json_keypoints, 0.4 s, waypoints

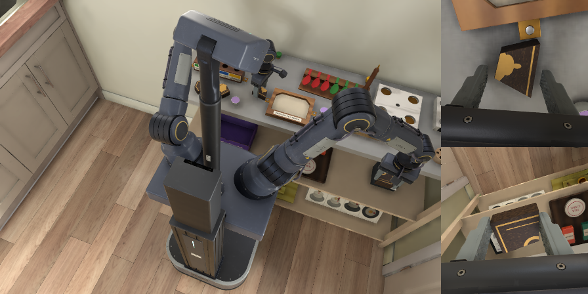R 193 -576 999, 0 -1 -100, 20 98 -1, 55. L 483 -21 935, 0 0 -100, -97 23 0, 62. Base. Camera -478 -198 2045, 48 18 -86, 36 -93 1
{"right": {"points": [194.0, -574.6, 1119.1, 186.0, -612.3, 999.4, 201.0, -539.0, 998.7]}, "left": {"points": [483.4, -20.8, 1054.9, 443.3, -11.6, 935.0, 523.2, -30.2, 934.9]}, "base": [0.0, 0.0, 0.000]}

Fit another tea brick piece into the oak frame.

{"right": {"points": [193.8, -574.3, 1119.4, 186.5, -609.3, 999.8, 200.3, -541.8, 999.0]}, "left": {"points": [483.5, -21.5, 1055.0, 454.6, -14.9, 935.0, 512.1, -28.0, 934.9]}, "base": [0.0, 0.1, 0.000]}
